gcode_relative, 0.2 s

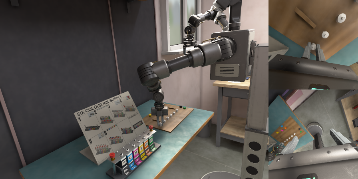R 420 -280 431, 0 -1 -100, -42 -91 0, 110. L 418 298 28, 0 0 -100, -90 -44 0, 17. Base. Camera -133 1209 606, 61 -74 -28, -78 -61 -10

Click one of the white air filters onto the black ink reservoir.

T2 G91 G1 X0.2 Y0.5 Z17.1 A0.0 B0.0 C0.2 S8.1
